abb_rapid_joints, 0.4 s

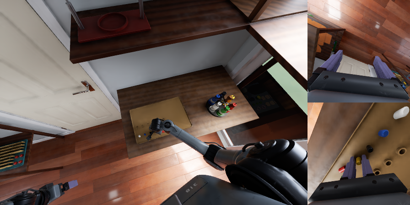R joints -5 8 -22 86 -26 -77 104, 343 -131 20, 0 0 -100, 84 55 0, 21. L joints 11 85 -35 119 -71 -16 119, 301 438 252, 0 0 -100, 0 100 0, 94. Torso joints 772. Base. Head -31 66. Camera 211 -31 942, 35 -22 -91, -52 -85 0
T_ROB_R: MoveAbsJ [-5.1,8.2,-21.7,85.7,-25.6,-76.6,104.3], vmax, fine, tool0;
T_ROB_R: g_MoveTo 21.4;
T_ROB_L: MoveAbsJ [10.9,84.7,-34.9,119.5,-71.4,-16.1,118.9], vmax, fine, tool0;
T_ROB_L: g_MoveTo 94.0;
Set_torso [771.7];
Set_base [0.0,0.0,0.0];
Set_head [-31.4,65.6];

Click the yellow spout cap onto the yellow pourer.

T_ROB_R: MoveAbsJ [-5.4,8.0,-21.4,86.3,-25.8,-77.1,104.2], vmax, fine, tool0;
T_ROB_R: g_MoveTo 0.2;
Set_head [-31.3,65.6];
